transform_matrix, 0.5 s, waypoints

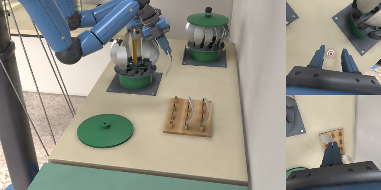R 553 -32 217, 47 -7 -88, 87 -12 47, 1. L 461 325 102, 24 -44 -86, -87 -50 1, 46. Base. Camera 424 -1307 750, 2 87 -50, 100 -3 -1
right matrix: 0.140 0.874 0.466 0.553 0.990 -0.124 -0.066 -0.032 0.000 0.471 -0.882 0.217; gripper: 0.001
left matrix: 0.432 -0.868 0.245 0.461 -0.749 -0.496 -0.438 0.325 0.502 0.006 -0.865 0.102; gripper: 0.046
base: 0.000 0.000 0.000

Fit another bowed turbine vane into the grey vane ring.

right matrix: 0.114 0.873 0.474 0.490 0.994 -0.099 -0.055 0.064 -0.001 0.477 -0.879 0.223; gripper: 0.000
left matrix: 0.431 -0.868 0.246 0.461 -0.749 -0.496 -0.438 0.325 0.502 0.005 -0.865 0.102
